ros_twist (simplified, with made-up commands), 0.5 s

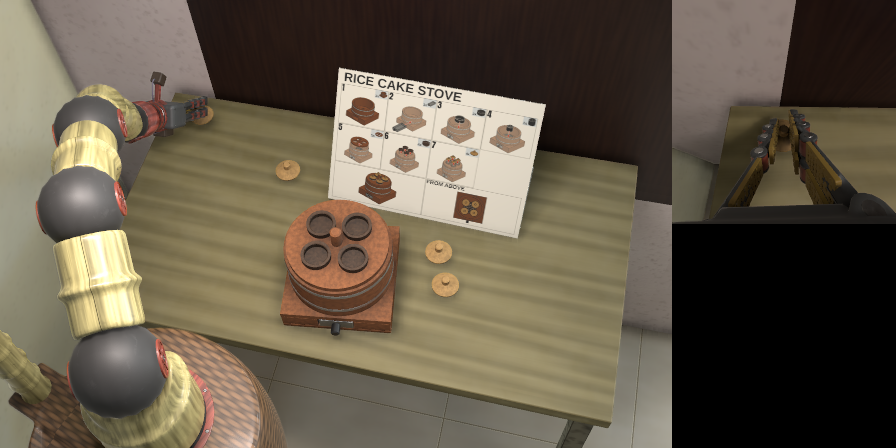R 722 523 836, 74 10 -66, 26 -95 15, 15. Base. Camera -142 -547 2368, 41 34 -85, 53 -84 -8

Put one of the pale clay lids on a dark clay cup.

twist: {linear: {x: -0.065, y: -0.158, z: 0.108}, angular: {x: 0.02, y: 0.00, z: -0.15}}
gripper: {position: 0.011}
cmd_vel: {linear: {x: 0.000, y: 0.000}, angular: {z: 0.000}}
